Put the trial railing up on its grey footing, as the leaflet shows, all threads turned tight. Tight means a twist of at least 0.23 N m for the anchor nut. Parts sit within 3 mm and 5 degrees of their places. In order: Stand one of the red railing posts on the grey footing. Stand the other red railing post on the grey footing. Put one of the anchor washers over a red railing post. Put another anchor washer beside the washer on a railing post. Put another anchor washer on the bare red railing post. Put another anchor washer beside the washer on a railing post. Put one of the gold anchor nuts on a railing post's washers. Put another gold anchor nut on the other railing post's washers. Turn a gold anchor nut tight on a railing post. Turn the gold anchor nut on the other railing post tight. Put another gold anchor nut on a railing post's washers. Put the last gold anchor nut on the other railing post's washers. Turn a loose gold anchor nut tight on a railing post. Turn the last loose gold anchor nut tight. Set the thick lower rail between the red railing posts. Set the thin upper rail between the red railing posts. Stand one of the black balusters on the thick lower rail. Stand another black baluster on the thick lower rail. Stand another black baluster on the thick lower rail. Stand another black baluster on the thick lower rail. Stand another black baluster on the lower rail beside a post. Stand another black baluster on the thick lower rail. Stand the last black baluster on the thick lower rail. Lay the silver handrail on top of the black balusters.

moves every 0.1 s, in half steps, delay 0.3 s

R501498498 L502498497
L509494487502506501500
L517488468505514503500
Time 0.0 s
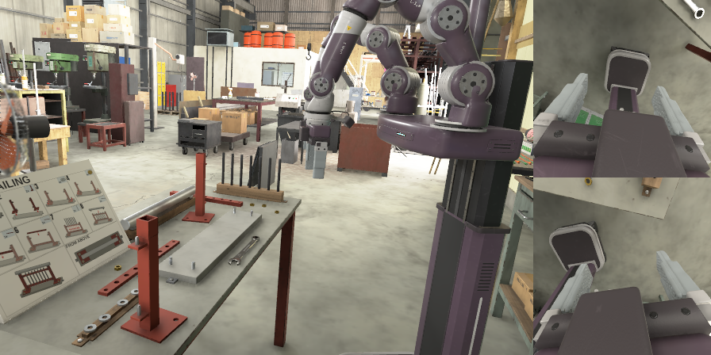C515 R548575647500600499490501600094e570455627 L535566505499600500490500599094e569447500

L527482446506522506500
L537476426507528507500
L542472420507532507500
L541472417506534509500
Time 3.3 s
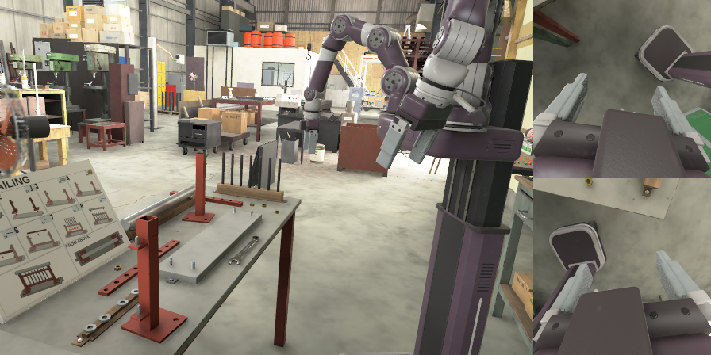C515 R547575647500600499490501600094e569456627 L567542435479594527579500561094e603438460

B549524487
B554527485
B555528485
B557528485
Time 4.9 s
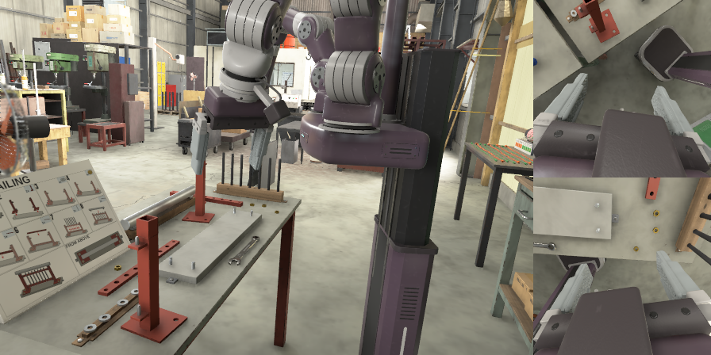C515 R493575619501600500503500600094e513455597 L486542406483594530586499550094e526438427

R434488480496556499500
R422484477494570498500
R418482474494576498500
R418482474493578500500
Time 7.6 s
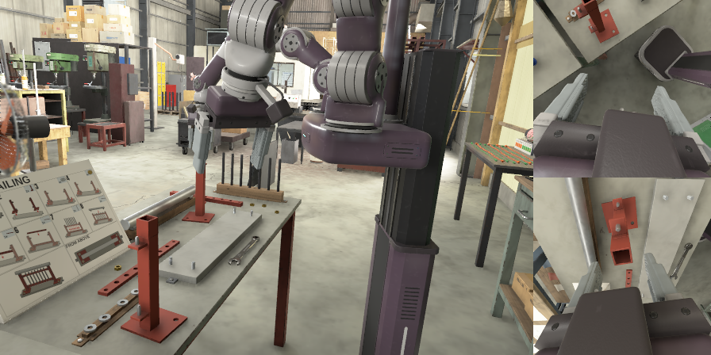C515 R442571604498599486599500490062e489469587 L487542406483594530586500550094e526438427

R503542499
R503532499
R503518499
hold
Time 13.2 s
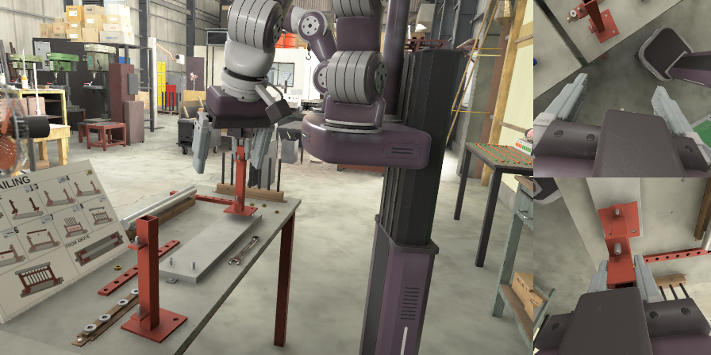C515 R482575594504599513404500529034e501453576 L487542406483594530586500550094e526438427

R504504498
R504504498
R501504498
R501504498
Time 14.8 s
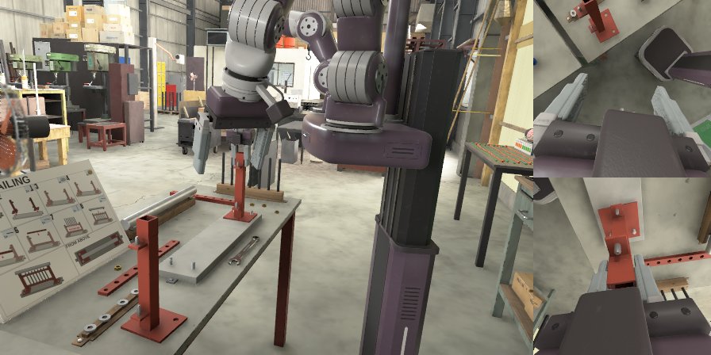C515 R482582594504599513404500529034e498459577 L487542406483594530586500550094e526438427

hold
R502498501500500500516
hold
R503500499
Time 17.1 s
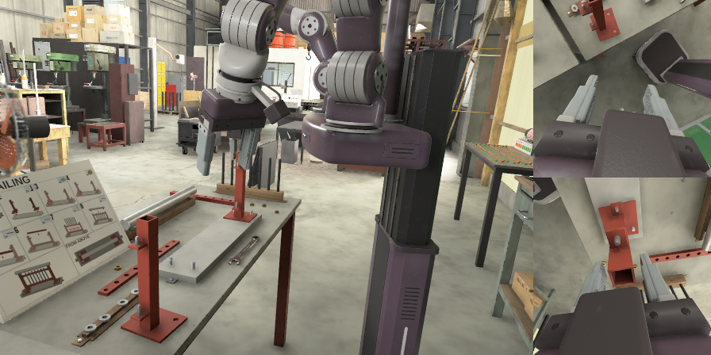C515 R482577594504599513404500529050e501453576 L485543407484594529581496558067e524439427

R541426547455528520500 L456524530501428474500
R537444546456526519500 L453522531499428476500
R527460535467520514500 L449524529498428477500
R517474521477512509500 L451526527497426479500
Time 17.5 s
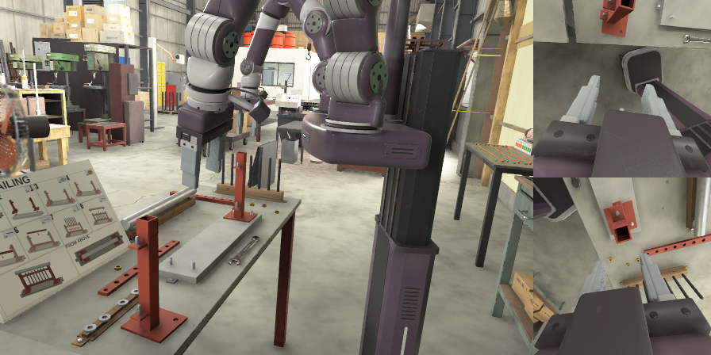C515 R485554598498600500408498538050e518437578 L475549413490596525541481589062e514442428

R509486508488506504500 L452528525497426479500
L452528525494426479500
R503498499 L452528525493426481500
L454530525495428482500
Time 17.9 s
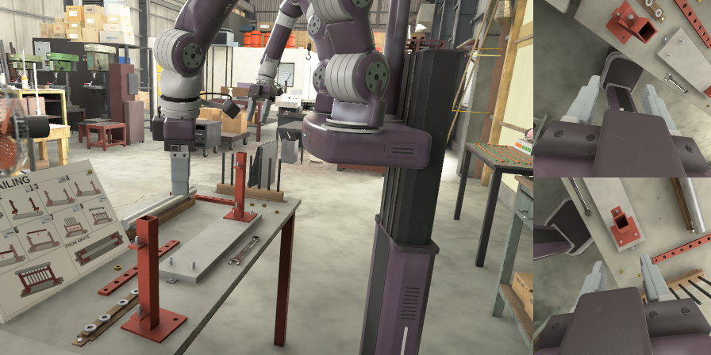C515 R492543606481594473416499554050e528435586 L463555420497598520476480595062e504446431

L460534524494434484500
L465538520492442487500
L477536513496460492500
L488530507498478496500
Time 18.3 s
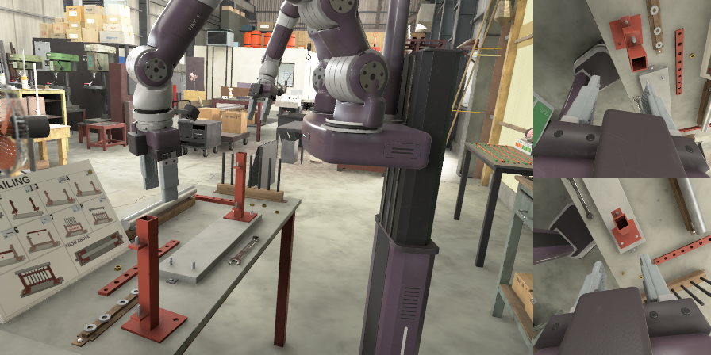C515 R492542607481594471417500555050e528436587 L452562426503599515426492567062e493454434

R504498498 L496516502
L500504500
hold
hold
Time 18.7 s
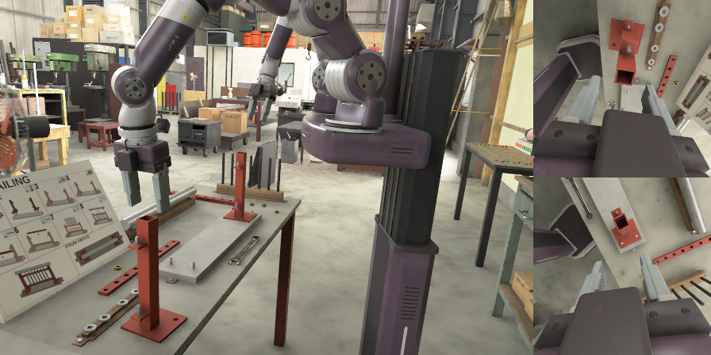C515 R492542607481594471417500555050e528436587 L446570430506599513408501540062e486461436

L502520501501500503500
L502542501
L500550500499500502500
L501550498
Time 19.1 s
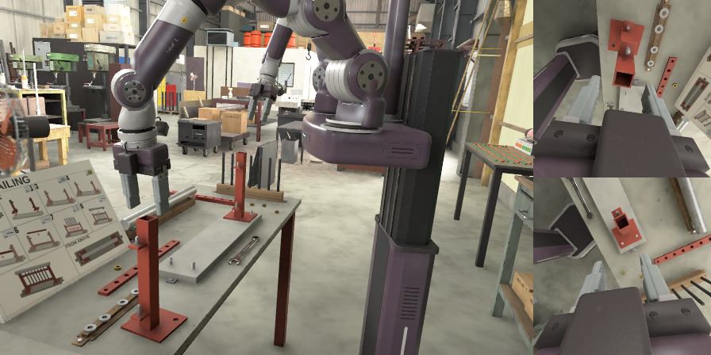C515 R493542607481594471417500555050e528436587 L446571430506599513408500540062e486462436

L503544499
L503534499
L503518499
hold
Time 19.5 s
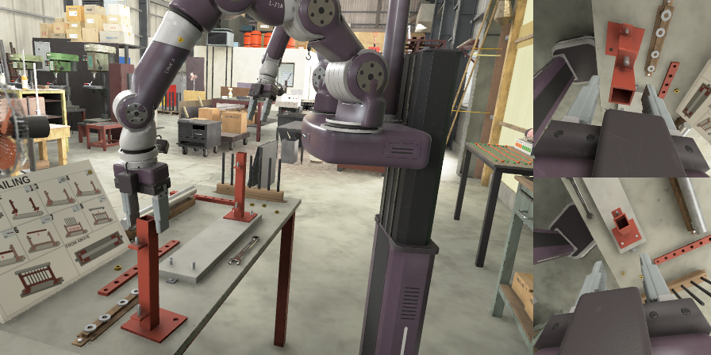C515 R492542607481594471417500555050e528436587 L445582430505599512408500540062e482469435

hold
L503498499500500500460
L502498501500500500460
L502498501502500501460
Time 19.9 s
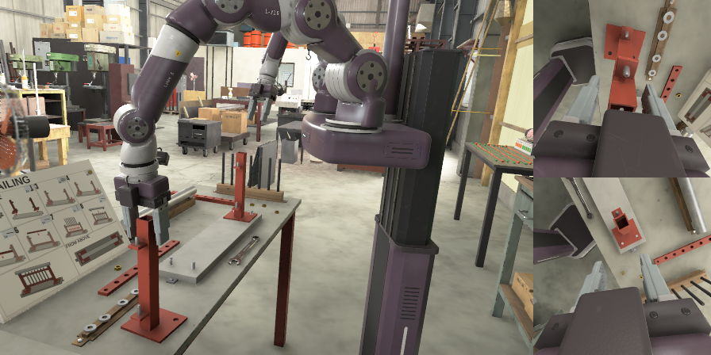C515 R492542607481594471417500555050e528436587 L446586430505599512408499540062e481473435

L503498499502500501490
L503498499500500500490
L503498499500500500490
hold
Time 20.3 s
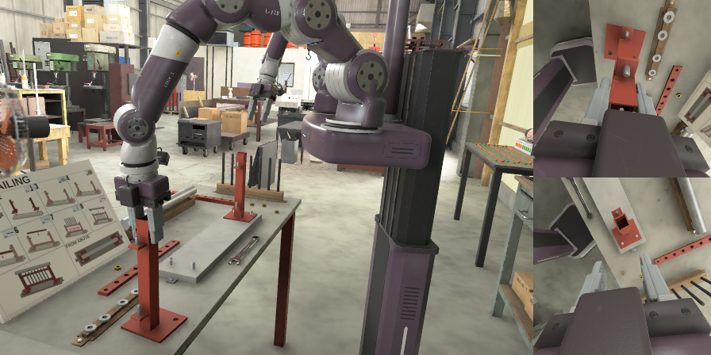C515 R492542607481594471417500555050e528436587 L446586430505599512408499540034e481473435

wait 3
L503470507501508503500
L504440519499522504500
L502414540497544508500
L509402559497564508500
L509412569499574509500
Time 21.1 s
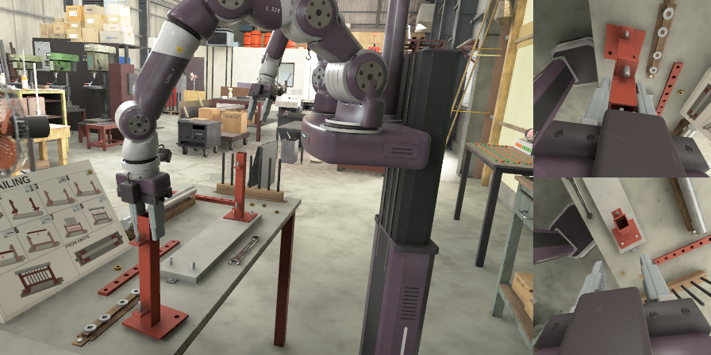C515 R492542606481594471417500555050e528436587 L446583431504599512410498544034e482471436

L509434569496576509500
L508452568496576507500
L507462569497576505500
L508472568497576508500
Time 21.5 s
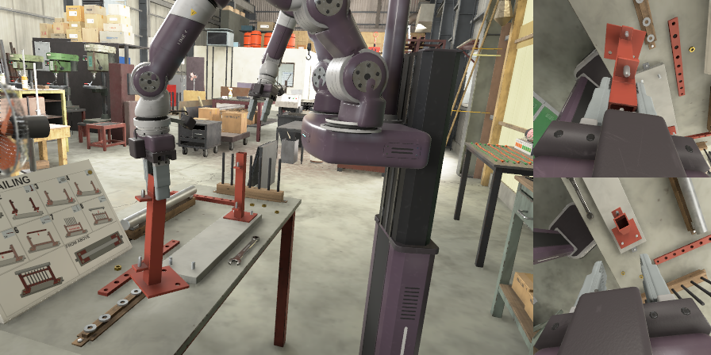C515 R493542607481594471417500555050e528436587 L448566444503600508442495581034e488456445

L509478566496576507500
L510482567495576504500
L508488568495576504500
L507492569495576504500
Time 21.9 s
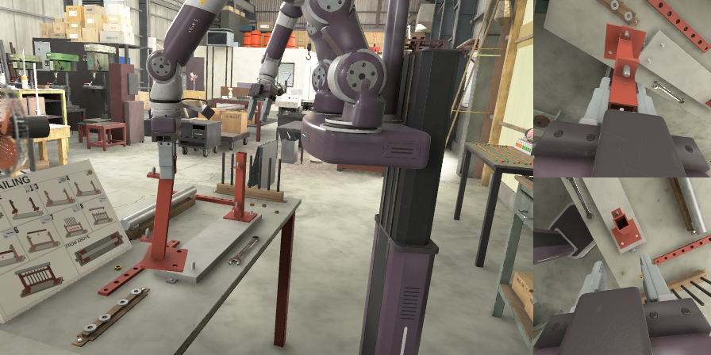C515 R492542607481594471417500555050e528436587 L449560460501600503497497600034e493450456

L508494568494576501500
L508496568494576501500
L509500566494574501500
L510504567494576498500
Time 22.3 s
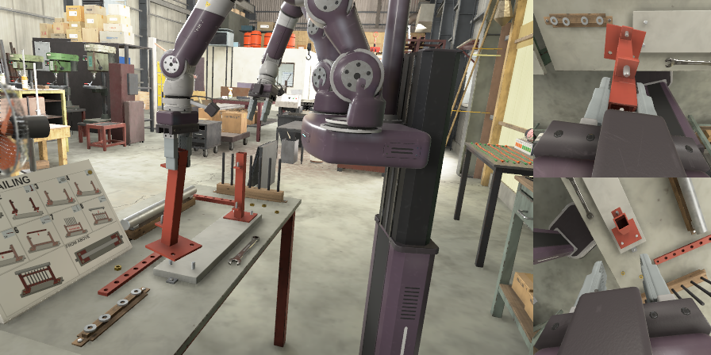C515 R492542607481594471417500555050e528436587 L451559475500600497554502584034e495449466

L510508567495576497500
L509516566494574498500
L509522566494572498500
L509524559495566497500
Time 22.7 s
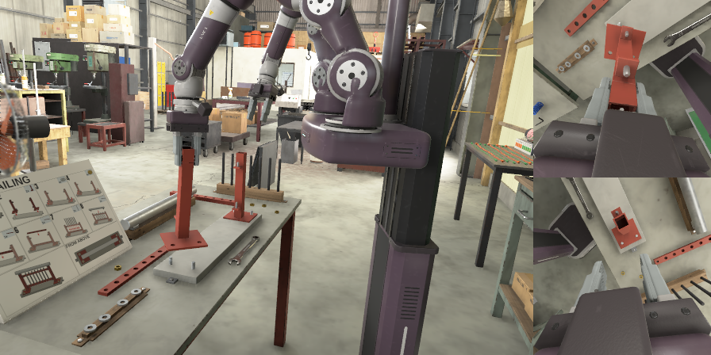C515 R492542607481594471417500555050e528436587 L453561490499600492592504540034e495451477

L507524550496556495500
L507522536498540496500
L504516519498524499500
L504506508
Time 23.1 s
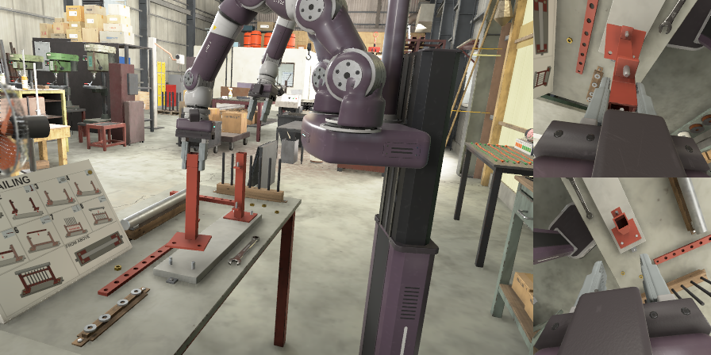C515 R492542607481594471417500555050e528436587 L454568505496599487599502487034e495457488

L504498501500502500500
L502492497
L502492497501500498500
hold
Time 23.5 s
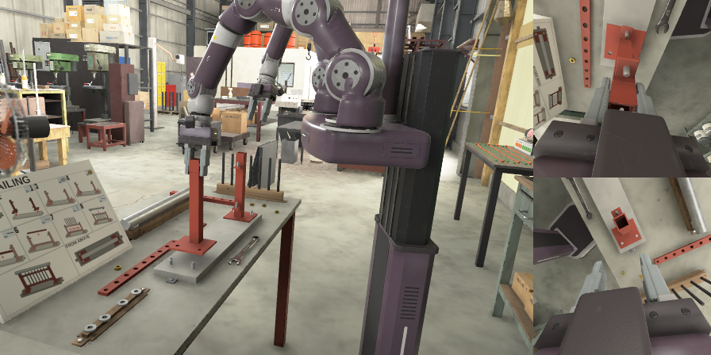C515 R492542607481594471417500555050e528435586 L455572509496599487596500471034e494461493

L501492498
L501492496499500502500
L496496478
L491502460499500502500
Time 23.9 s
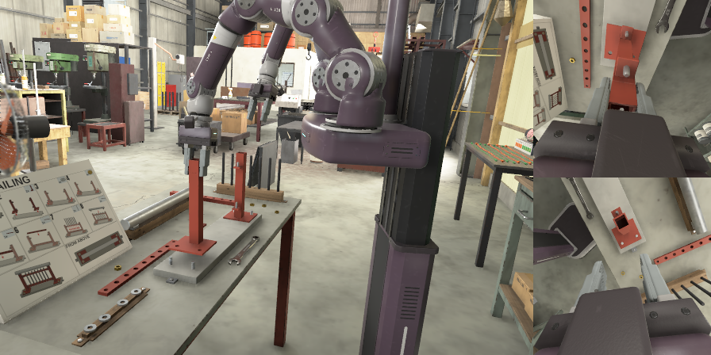C515 R492542607481594471417500555050e528436587 L455572509496599487596500471034e494461492

L491506463499500502500
L496508473
L501502488
hold
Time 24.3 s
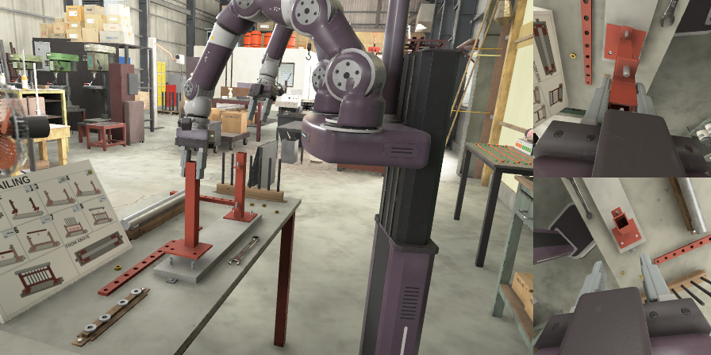C515 R492542607481594471417500555050e528436587 L453574504495599486596501471034e493461490

hold
L504492498
hold
hold
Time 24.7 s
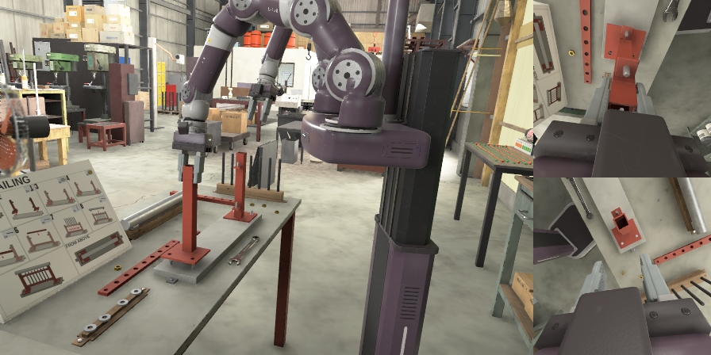C515 R492542607481594471417500555050e528436587 L452575502495599486596501471034e491463489

L502492497
L502492497
L502492497
hold
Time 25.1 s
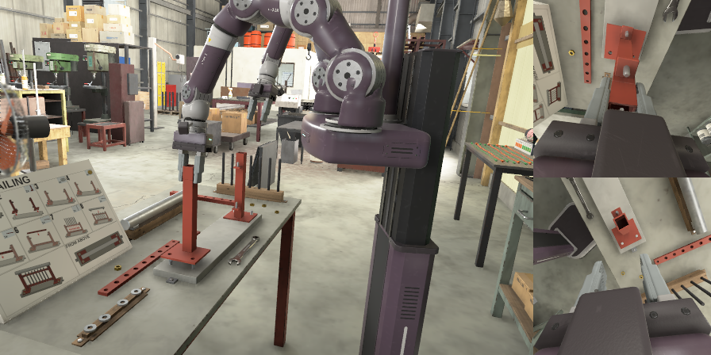C515 R492542607481594471417500555050e528436587 L452575502495599486596501471034e491463489

hold
L502494497
L502498497499500502500
L501502498
L503502499
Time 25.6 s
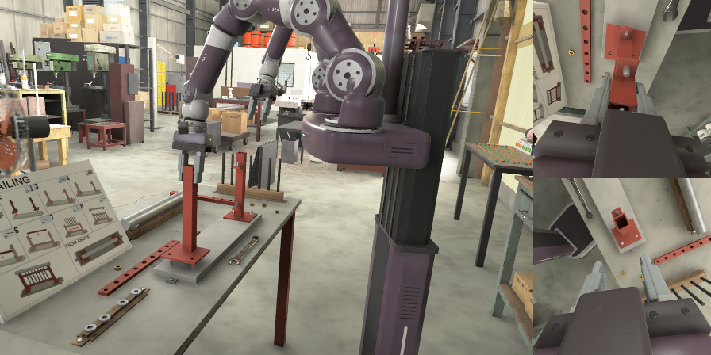C515 R492542607481594471417500555050e528436587 L452575501495599486596501471034e491462489

L503502499
L504508498
L502492497
L503492495
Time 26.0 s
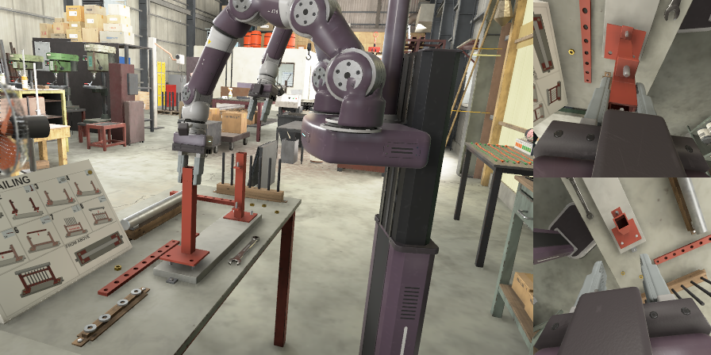C515 R492542607481594471417500555050e528436587 L452576501494599485596501471034e491463489

hold
hold
L503492499499500502500
hold
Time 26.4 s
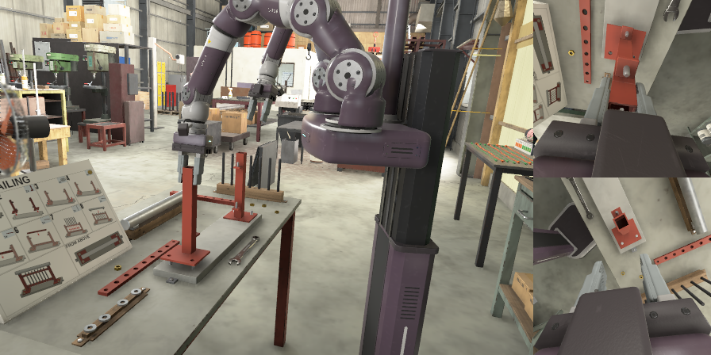C515 R492542607481594471417500555050e528436587 L452576501495599486596501471034e491463489

L503494499502500501500
L503498499
L503504499
L503508499
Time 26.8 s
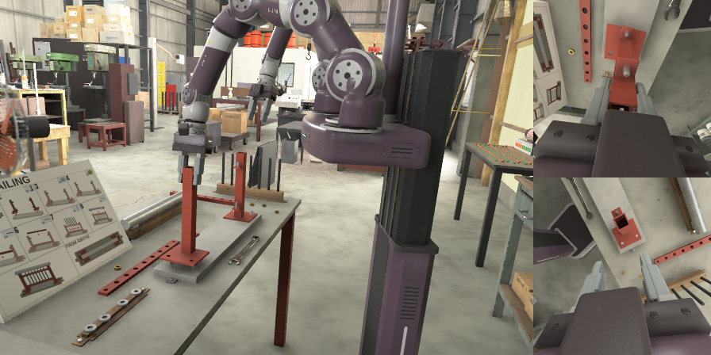C515 R492542607481594471417500555050e528436587 L452576501494599486596501471034e491463489

L504512498
L503492495
hold
L501494496
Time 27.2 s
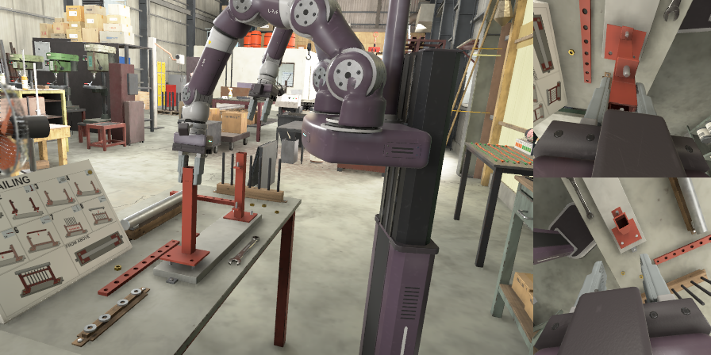C515 R493542607481594471417500555050e528436587 L452576502494599485596501471034e491464490

hold
hold
hold
L505482503
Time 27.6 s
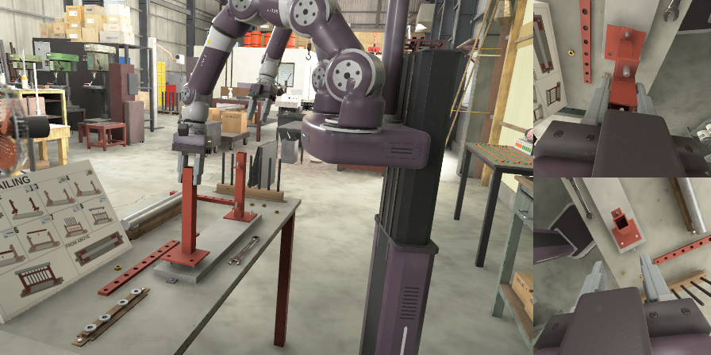C515 R492542607481594471417500555050e528436587 L452576501495599486596501471034e491463489

L505472511
L509474523500500500500
L514486533500500500500
L512490532503500499500
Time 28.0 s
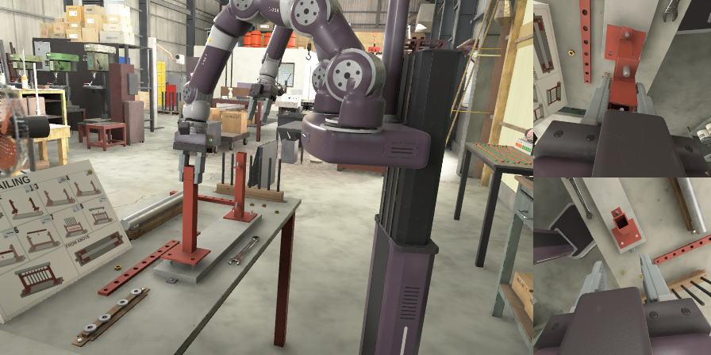C515 R492542607481594471417500555050e528436587 L452575502495599486596501471034e492463489

L509490526
L505492511
hold
hold
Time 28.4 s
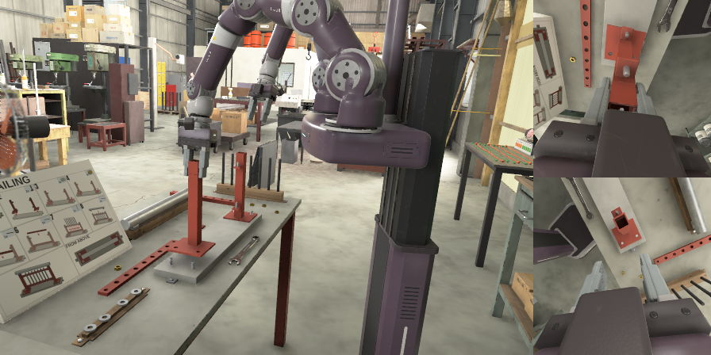C515 R492542607481594471417500555050e528436587 L455573509496599487596501471034e494462492

hold
L496494478
L491496460
L492502458
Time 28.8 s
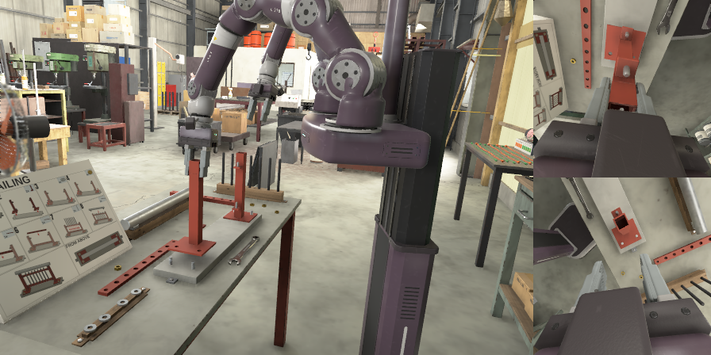C515 R492542607481594471417500555050e528435587 L455573510495599487596501471034e494462493

L496506471
L500502486
hold
hold
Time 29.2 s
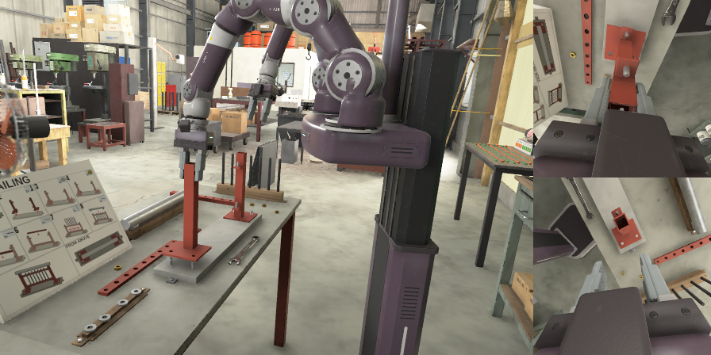C515 R492542607481594471417500555050e528436587 L452574503495599487596501471034e492462490

hold
hold
L502496497
L502500497
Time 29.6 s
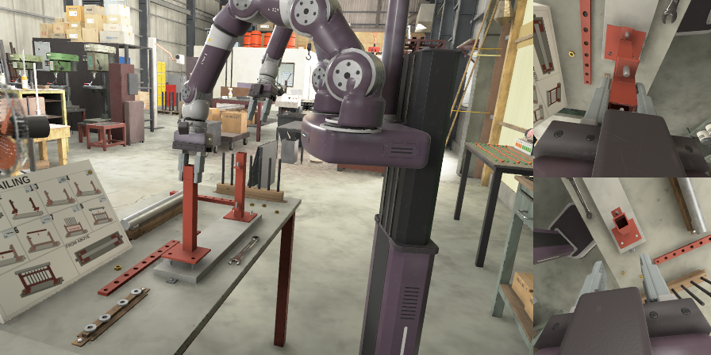C515 R492542607481594471417500555050e528436587 L452575502495599487596501471034e491462489

L503502499
L503502499
L501504498
L502502497
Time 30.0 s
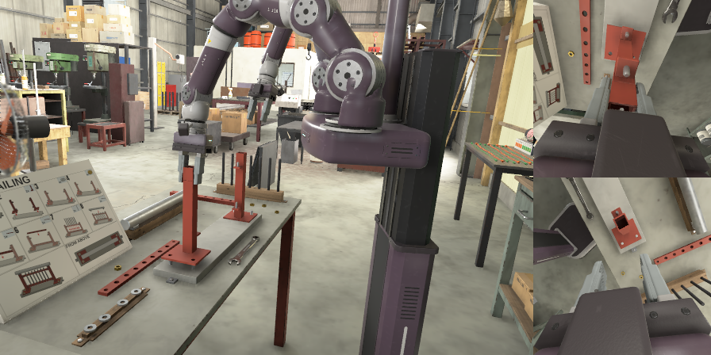C515 R492542607481594471417500555050e528436587 L452576502495599487596501471034e491463489

L504502498
L504502498
L503502499
L501502498
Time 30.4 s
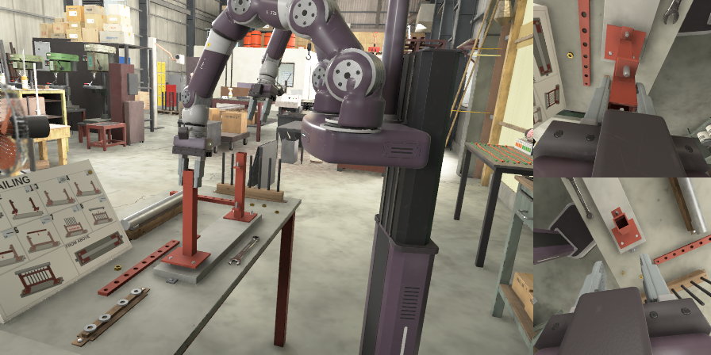C515 R492542607481594471417500555050e528436587 L452578502495599487596501471034e490465489

L501502498
L504502498
L504502498
L504502498
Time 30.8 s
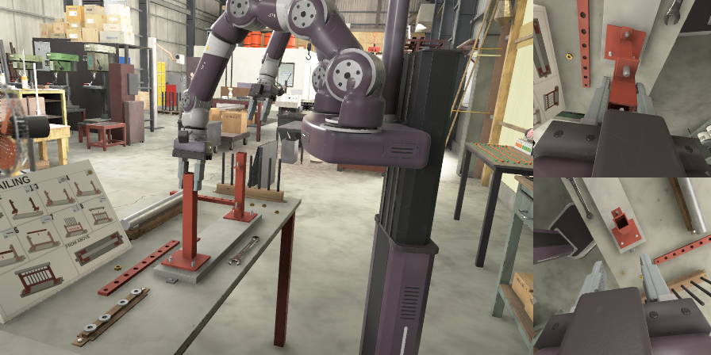C515 R492542607481594471417500555050e528436587 L452581502495599487596501471034e490466490

L503492499
hold
L501492498
hold
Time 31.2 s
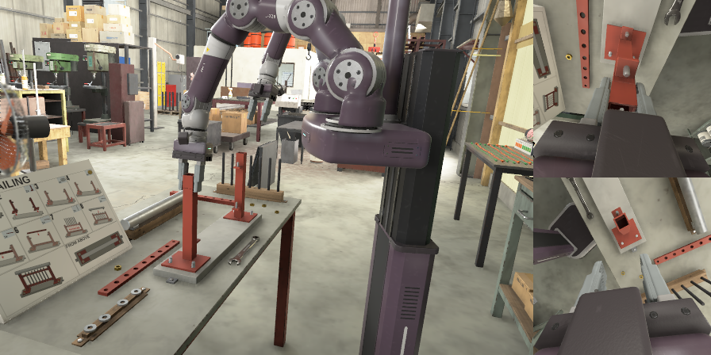C515 R493542607481594471417500555050e528435587 L452581502495599487596501471034e489467490

hold
hold
L501498498502500501516
hold
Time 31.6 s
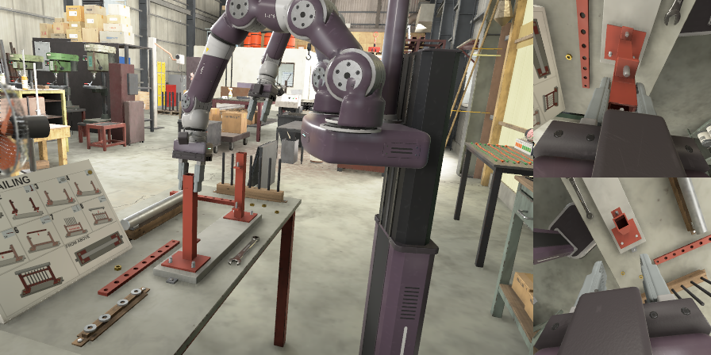C515 R492542607481594471417500555050e528436587 L452581502495599487596501471034e489467490

hold
L504500498
hold
hold
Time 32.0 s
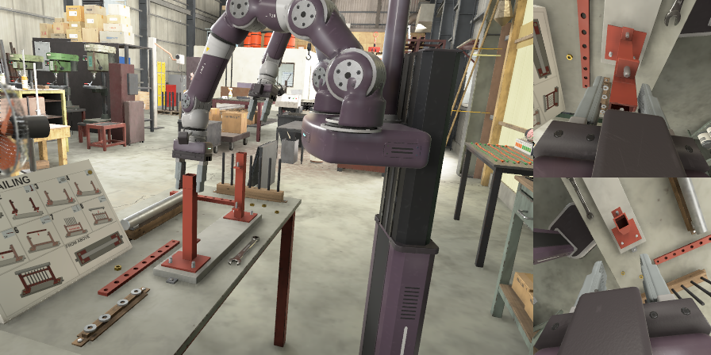C515 R493542607481594471417500555050e528436587 L452581502495599488596501471050e489467490

hold
L503470495
L503440488500500500496
L506424463
L507428435500492500500
L497470418499466504500
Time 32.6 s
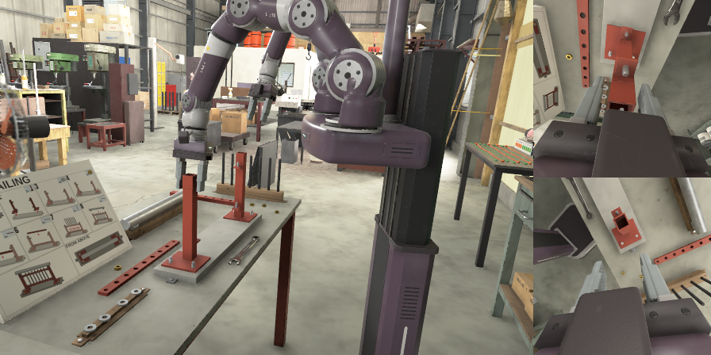C515 R492542607481594471417500555050e528436587 L452581502495599488596501471050e490465489

L485516415499442509500
L476538424499430509500
L475544437498426511500
L475544444498426513500
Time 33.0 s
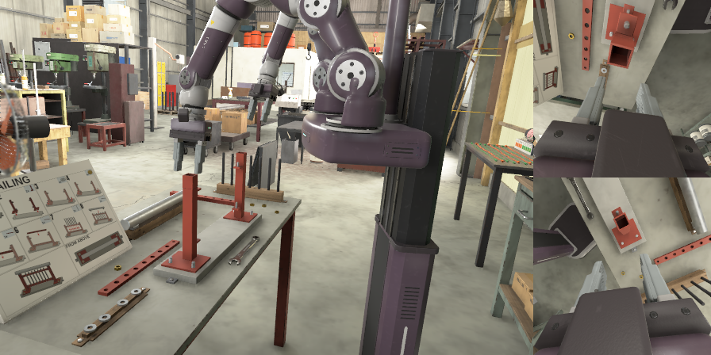C515 R493542607481594471417500555050e528436587 L453566492494599488597503477046e494454480

L478542447500426514500
L478544447500426514500
L475546447500426514500
L472546448499426516500
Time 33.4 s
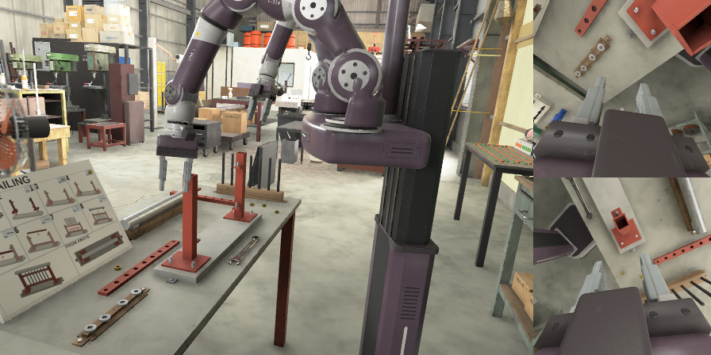C515 R492542607481594471417500555050e528436587 L447575477495599485595510529046e487462474

L474546449499426516500
L477546448501426517500
L475546447501426517500
L475544447499428519500
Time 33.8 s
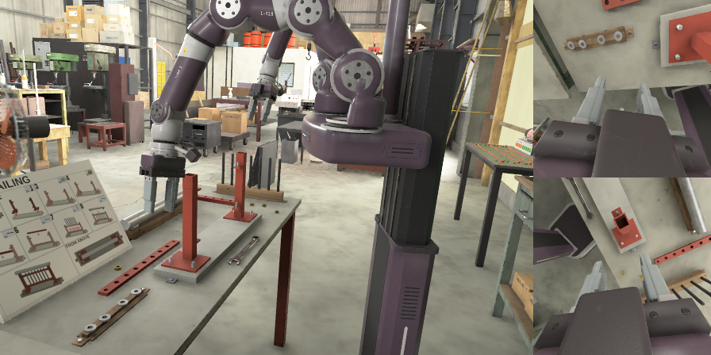C515 R493542607481594471417500555050e528436587 L440586464494598482557518580046e481472469

L474544449499428519500
L476544450501428520500
L476546450501426520500
L476546450501428520500
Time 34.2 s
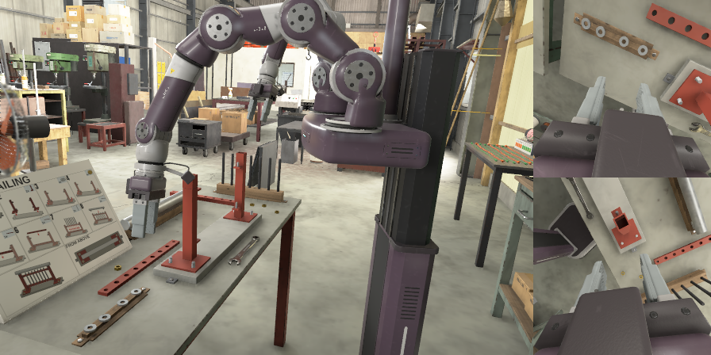C515 R492542607481594471417500555050e528436587 L434596453494597478503522598046e477483463

L474548449500428522500
L474550449500428522500
L476550450502430523500
L478554454501436520500
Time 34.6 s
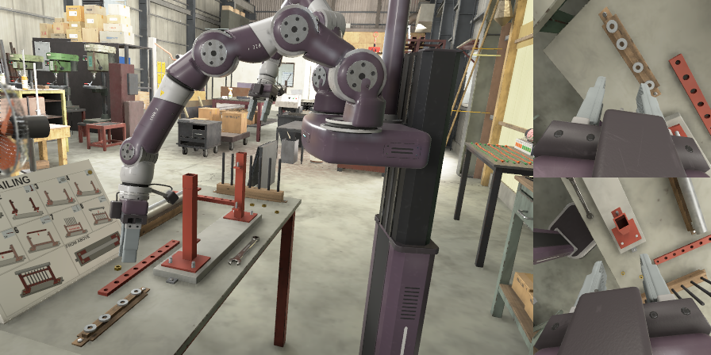C515 R492542607481594471417500555050e528436587 L428607443493597476448517584046e475496457

L482554462501446517500
L489544473500464514500
L496534485499482509500
L499520494499492504500
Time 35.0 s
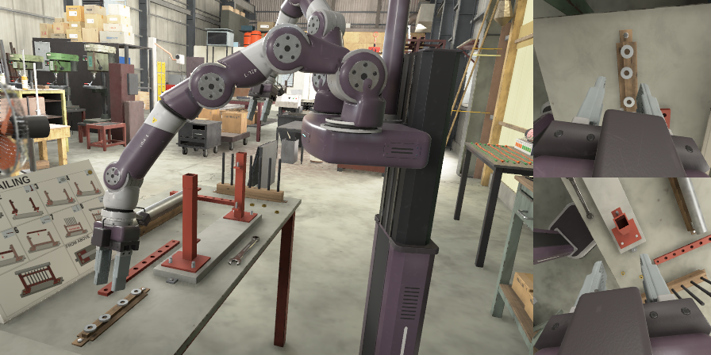C515 R492542607481594471417500555050e528436587 L422618432493596473412506546046e474513451

hold
hold
hold
hold
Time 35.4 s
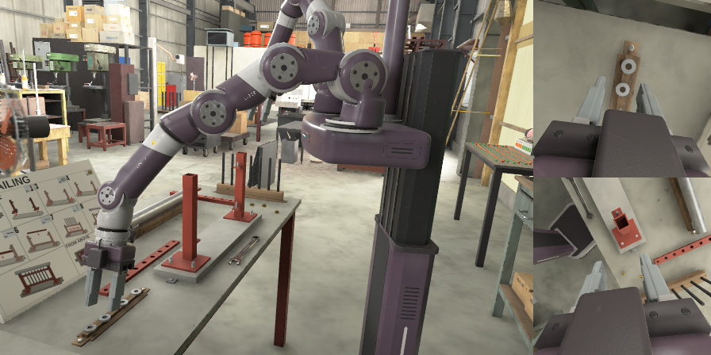C515 R492542607481594471417500555050e528436587 L421626428492596472404501529046e476524450

hold
L502498501
hold
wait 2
L502514501
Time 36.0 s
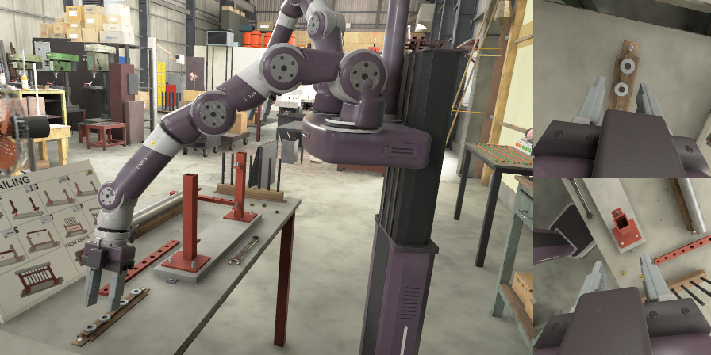C515 R492542607481594471417500555050e528436587 L420626429492596472404500529046e476524450

L499530504
L498530503
L500522500502500501500
L501514498
L501508498
